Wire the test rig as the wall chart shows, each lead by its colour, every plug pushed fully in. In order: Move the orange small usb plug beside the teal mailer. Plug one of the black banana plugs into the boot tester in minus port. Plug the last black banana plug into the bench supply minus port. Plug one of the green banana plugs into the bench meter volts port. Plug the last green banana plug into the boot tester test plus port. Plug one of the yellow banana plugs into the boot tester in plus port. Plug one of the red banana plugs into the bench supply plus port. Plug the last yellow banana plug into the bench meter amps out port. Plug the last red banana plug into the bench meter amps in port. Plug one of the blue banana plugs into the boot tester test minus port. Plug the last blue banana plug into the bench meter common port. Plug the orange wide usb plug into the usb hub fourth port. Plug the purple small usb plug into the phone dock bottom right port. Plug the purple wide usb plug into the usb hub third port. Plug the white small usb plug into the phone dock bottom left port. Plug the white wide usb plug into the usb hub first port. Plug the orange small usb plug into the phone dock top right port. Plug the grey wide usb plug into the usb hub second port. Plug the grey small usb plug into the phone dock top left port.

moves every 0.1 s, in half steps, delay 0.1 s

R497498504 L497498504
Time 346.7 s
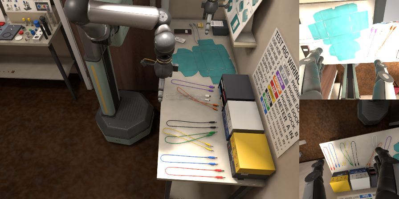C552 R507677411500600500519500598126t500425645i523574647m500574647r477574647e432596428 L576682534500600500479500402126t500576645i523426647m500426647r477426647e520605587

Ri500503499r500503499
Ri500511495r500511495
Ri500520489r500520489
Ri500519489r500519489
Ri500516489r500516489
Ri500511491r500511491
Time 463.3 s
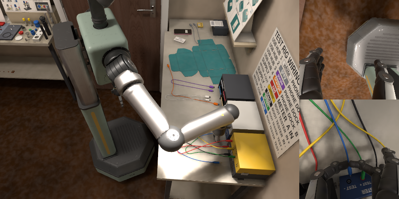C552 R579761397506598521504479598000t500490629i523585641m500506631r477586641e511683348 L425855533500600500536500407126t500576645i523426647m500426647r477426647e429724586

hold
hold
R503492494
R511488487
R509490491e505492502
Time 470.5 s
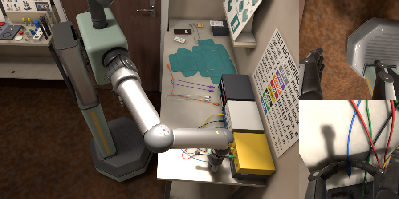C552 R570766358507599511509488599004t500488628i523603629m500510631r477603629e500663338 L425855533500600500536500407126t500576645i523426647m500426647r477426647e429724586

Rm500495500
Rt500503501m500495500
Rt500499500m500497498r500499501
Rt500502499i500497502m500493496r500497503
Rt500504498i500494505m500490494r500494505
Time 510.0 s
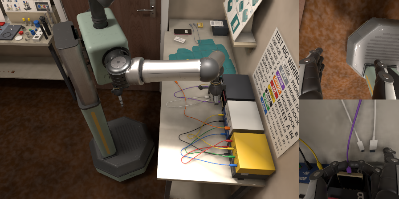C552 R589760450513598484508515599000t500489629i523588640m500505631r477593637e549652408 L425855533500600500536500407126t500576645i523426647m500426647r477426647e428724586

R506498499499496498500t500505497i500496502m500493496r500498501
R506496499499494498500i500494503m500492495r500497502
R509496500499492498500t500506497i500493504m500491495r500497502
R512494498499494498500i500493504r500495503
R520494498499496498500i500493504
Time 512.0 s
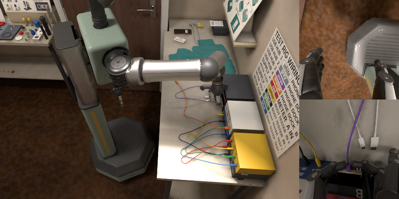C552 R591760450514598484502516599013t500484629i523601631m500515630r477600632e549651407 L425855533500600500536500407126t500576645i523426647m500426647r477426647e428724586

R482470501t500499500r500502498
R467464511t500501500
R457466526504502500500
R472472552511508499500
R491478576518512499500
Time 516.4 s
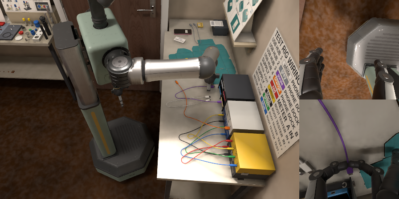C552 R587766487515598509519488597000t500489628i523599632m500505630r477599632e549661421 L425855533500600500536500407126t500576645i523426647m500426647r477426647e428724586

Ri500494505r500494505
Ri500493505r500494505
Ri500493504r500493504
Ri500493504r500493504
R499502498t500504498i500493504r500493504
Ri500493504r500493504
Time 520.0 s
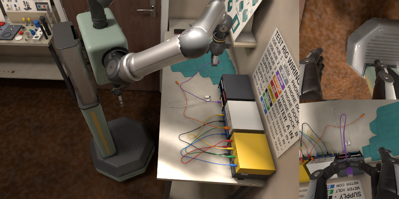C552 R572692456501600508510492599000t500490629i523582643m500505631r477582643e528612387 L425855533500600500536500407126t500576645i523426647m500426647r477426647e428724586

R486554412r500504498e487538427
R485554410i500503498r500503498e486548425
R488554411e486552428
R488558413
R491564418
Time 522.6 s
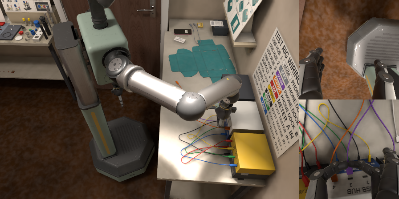C552 R582745407501600508510492599000t500489629i523587640m500505631r477587640e527647360 L425855533500600500536500407126t500576645i523426647m500426647r477426647e428724586

R508496498494500506500
R511496499492500507500
R508496498494500506500
R503496501497500504500
hold
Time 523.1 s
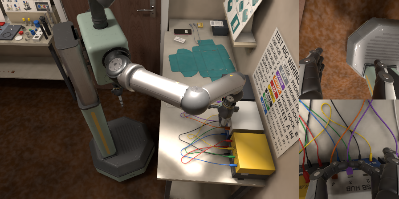C552 R584744407496600503511497599000t500489629i523587640m500505631r477587640e531646365 L425855533500600500536500407126t500576645i523426647m500426647r477426647e428724586

R497498499
hold
hold
hold
R500500500
R501502502
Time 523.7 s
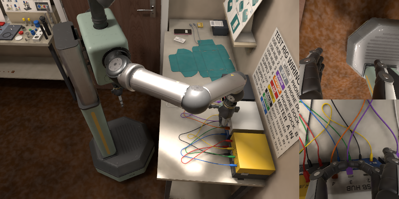C552 R585744407496600503511497599000t500489629i523587640m500505631r477587640e531646366 L425855533500600500536500407126t500576645i523426647m500426647r477426647e428724586

R503502501
R503500501
R502498499499498498500
R503498501499496498500
R505496502501490497500t500503499
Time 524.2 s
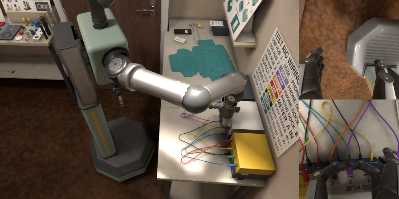C552 R585745407496600502509498600000t500489629i523587640m500505631r477587640e532646366 L425855533500600500536500407126t500576645i523426647m500426647r477426647e428724586

R508494502500486496500t500504498i500498501m500494496r500498501
R513494502500490496500i500495503m500493496r500496503
R517494502500494496500t500505497i500494503m500492495r500495503
R522494502i500494503m500491495r500494503
R524494503i500495502m500491494
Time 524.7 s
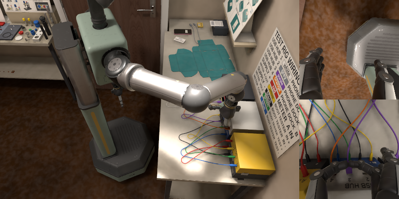C552 R587744406498600502502498600000t500489629i523582643m500505631r477582643e532646367 L425855533500600500536500407126t500576645i523426647m500426647r477426647e428724586

R520496503r500496502
Rt500506497i500498501
hold
hold
R511498503
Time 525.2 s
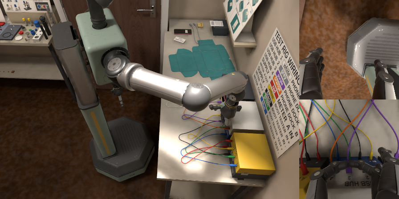C552 R587744406498600502502498600000t500489629i523579645m500505631r477578645e533646368 L425855533500600500536500407126t500576645i523426647m500426647r477426647e428724586

R506496503
R502496504t500503498i500506497m500495496r500506497
R500498504t500498499i500514492m500503498r500515491
R499496503t500495500i500520488m500509499r500520488
R499496503t500494500i500514491m500510500r500515490
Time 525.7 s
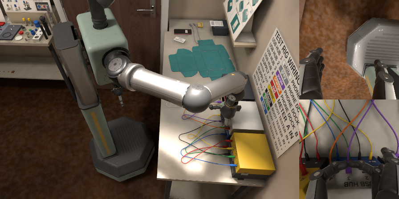C552 R587744407499600502502498600002t500488629i523591638m500508630r477592638e532646366 L425855533500600500536500407126t500576645i523426647m500426647r477426647e428724586

R498496501i500511491m500507501r500511491
R494496501t500496500i500506495r500504496
R487482501t500498500r500504496
R479468503t500499500
R464466513502498499500t500501500
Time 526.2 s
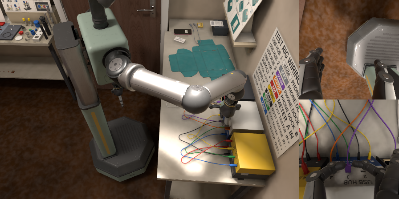C552 R585741407499600502502498600014t500483629i523603629m500515631r477597634e530645364 L425855533500600500536500407126t500576645i523426647m500426647r477426647e428724586

R454472532502494499500t500501500
R460484561504488495500e499488503
R474494590507482492500r500504497e513486520
R476500602510478492500e522492531
R479500603510476492500e524494535
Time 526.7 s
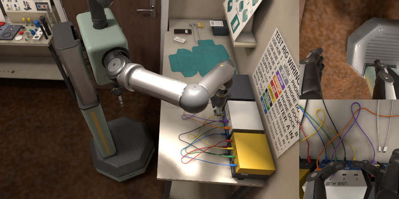C552 R576737426504600507488493599013t500484629i523603629m500515631r477599633e531642366 L425855533500600500536500407126t500576645i523426647m500426647r477426647e428724586

R479500598510476490500r500504496e523498533
R480502593510478490500e523500533
R487516585506486494500r500504497e531498552
R494532581504494498500r500502498
R498534563r500503497
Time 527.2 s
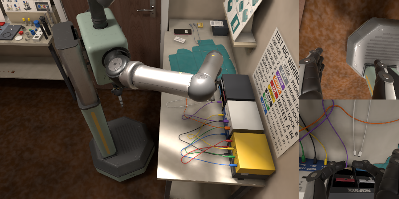C552 R573741451508599514472489595013t500484629i523603629m500515631r477601631e539642379 L425855533500600500536500407126t500576645i523426647m500426647r477426647e428724586

R500528541
R498514517
R497502504
hold
hold
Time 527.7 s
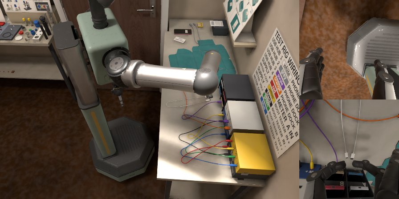C552 R573745457508599515472488595013t500484629i523603629m500515631r477603629e541644384 L425855533500600500536500407126t500576645i523426647m500426647r477426647e428724586

hold
hold
R499498498
R498498496
hold
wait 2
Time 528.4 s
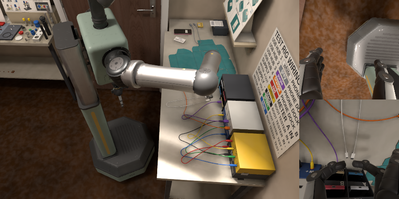C552 R573745456508599515472488595013t500484629i523603629m500515631r477603629e541644384 L425855533500600500536500407126t500576645i523426647m500426647r477426647e428724586

R503520501
R504542500
R506562499500498500500
R508568502
R503560501
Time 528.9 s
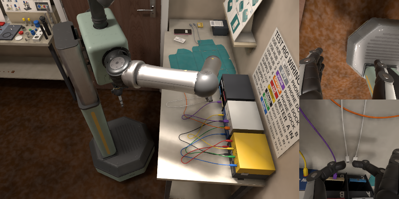C552 R575758457508599515471488595013t500484629i523603629m500515631r477603629e544651387 L425855533500600500536500407126t500576645i523426647m500426647r477426647e428724586

R502544499e506534506
R503534501e505530504
R503526501
R503514501
hold
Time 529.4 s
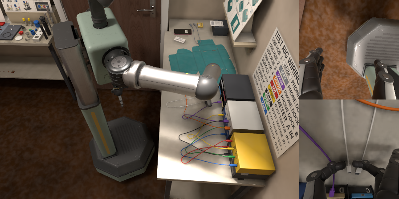C552 R576766457508599514471488595013t500484628i523603629m500515631r477603629e545657388 L425855533500600500536500407126t500576645i523426647m500426647r477426647e428724586

Rt500503501m500497500
Rt500504501m500495500
Rm500495500
R498502501t500503501m500495500
Rt500503501m500495500
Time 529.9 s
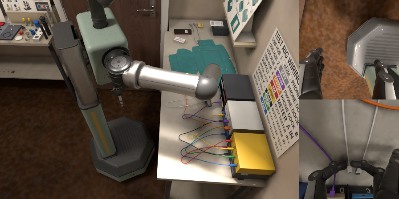C552 R576766457508599514471489595004t500488628i523603629m500509631r477603629e545657389 L425855533500600500536500407126t500576645i523426647m500426647r477426647e428724586

Rt500503501m500495500
Rt500503501m500495500
Rt500499500m500499499
Rt500502499i500499501m500496497r500498502
Rt500504498i500496503m500492495r500494505
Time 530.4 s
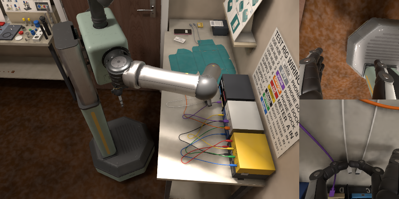C552 R577766457508599514471489595000t500489628i523602629m500506631r477602629e545657389 L425855533500600500536500407126t500576645i523426647m500426647r477426647e428724586

Rt500505498i500493506m500491495r500494505
Ri500494505r500494505
Ri500494505r500494505
R498502501i500494505r500493505
Ri500494504r500493505
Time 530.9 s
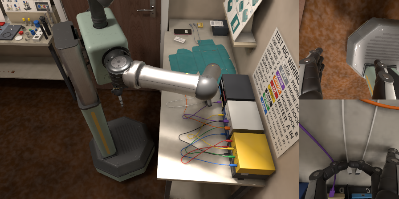C552 R577766457508599514471489595000t500489628i523594637m500505631r477593637e545657389 L425855533500600500536500407126t500576645i523426647m500426647r477426647e428724586

Rr500493504
Ri500496502r500493504
Ri500494503r500494503
Ri500493504r500494503
R499494498
R499476498i500493504r500495502
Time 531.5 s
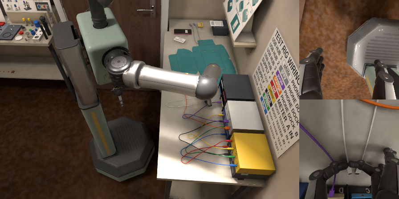C552 R576766457508599515471488595000t500489628i523588640m500505631r477582643e545657389 L425855533500600500536500407126t500576645i523426647m500426647r477426647e428724586

R497456499
R496440500t500503498i500495502m500494496
R498442508500504500500t500502499i500498501m500496497r500502499
R503458521499512503500i500503499r500506498
R508476535496522505500i500505497r500507497
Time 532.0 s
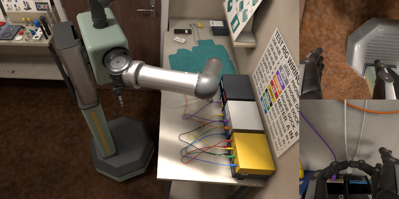C552 R576754458508599515474488596000t500489629i523581644m500505631r477579644e544651388 L425855533500600500536500407126t500576645i523426647m500426647r477426647e428724586

R512490543494528506500i500505497r500505497
R512496546495532507500r500503498
R510498543497532506500i500503498r500503498e514504563
R509502536497528506500e510500556
R511504528497522504500
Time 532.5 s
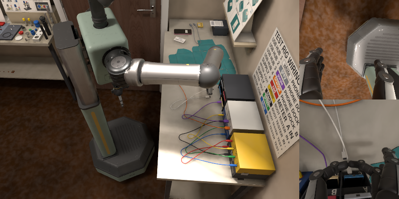C552 R580752470505600509502491600000t500489629i523587640m500506631r477587641e548651404 L425855533500600500536500407126t500576645i523426647m500426647r477426647e428724586

R519512517498514501500
R526524511
R528530505
R525526500
R517518498
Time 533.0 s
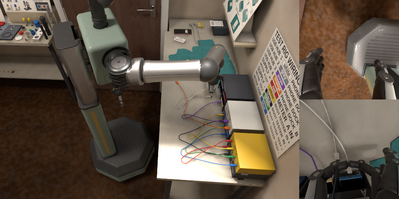C552 R586758474504600507511493599000t500489629i523587640m500506631r477587640e549655411 L425855533500600500536500407126t500576645i523426647m500426647r477426647e428724586

hold
hold
hold
hold
R507496496
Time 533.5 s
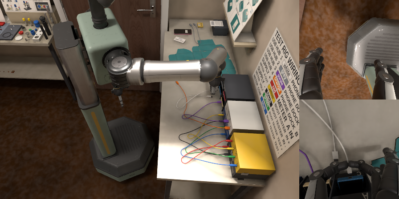C552 R588760474504600507510492599000t500489629i523587640m500506631r477587640e549656412 L425855533500600500536500407126t500576645i523426647m500426647r477426647e428724586

R515494494
R512496498
R506500499
R504502498
R504502498
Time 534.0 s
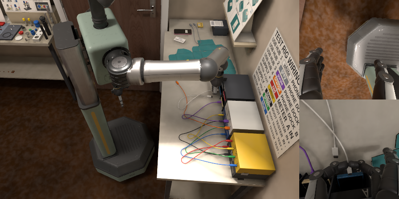C552 R591760473504600507510492599000t500489629i523587640m500506631r477587640e549656413 L425855533500600500536500407126t500576645i523426647m500426647r477426647e428724586

R504500498
R504498498501496497500
R504498500499492494500t500503499i500499501m500494497r500499501
R504496500500490491500t500504498i500497502r500497502
R509494500501490493500i500494503m500493496r500494503
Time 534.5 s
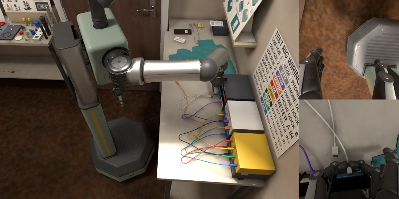C552 R591760473506600507506493600000t500489629i523587640m500505631r477587640e549656412 L425855533500600500536500407126t500576645i523426647m500426647r477426647e428724586

R514494497500494496500t500505497i500494503m500492495
R519496497500498496500i500494503m500491495r500495502
R523496496r500496502
hold
Rt500506497i500498501r500498501
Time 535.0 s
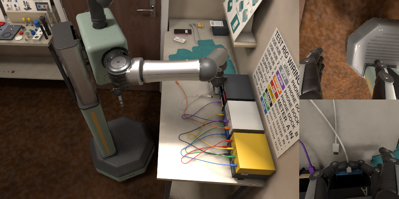C552 R593760473509599507502493600000t500489629i523580644m500505631r477580644e549656413 L425855533500600500536500407126t500576645i523426647m500426647r477426647e428724586

hold
hold
R510496497
R506496499
R504496498t500503498i500506497m500496496r500506497
R501496497t500498499i500514492m500503498r500516491
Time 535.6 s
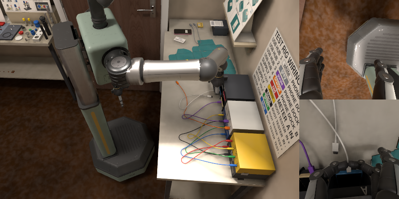C552 R593759473509599507502493600000t500489629i523579644m500505631r477579644e549656412 L425855533500600500536500407126t500576645i523426647m500426647r477426647e428724586

R499498498t500495500i500518489m500509499r500516491
Rt500494500i500518488m500509500r500516489
R497496499t500495501i500512491r500511491
R495494498t500496501
R487482498t500498500
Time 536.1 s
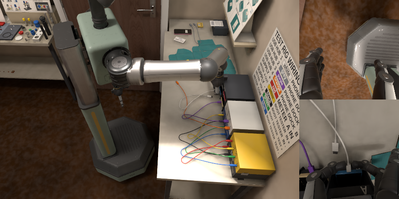C552 R592759473510599507502493600013t500483629i523601631m500515630r477601630e549655412 L425855533500600500536500407126t500576645i523426647m500426647r477426647e428724586

R480468497t500499500i500503497
R462462498500502500500t500501500
R444462494503506501500e494474469
R444462485505516497500
R452464476504526495500
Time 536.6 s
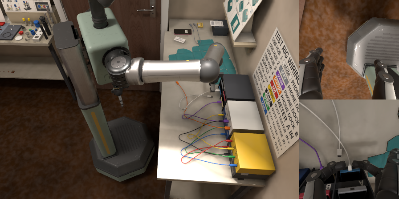C552 R582750472512599508508491599014t500483629i523600631m500515630r477602629e548649403 L425855533500600500536500407126t500576645i523426647m500426647r477426647e428724586

R466470475505524497500
R477478483504516498500
R486490492502508499500
R495496498
hold
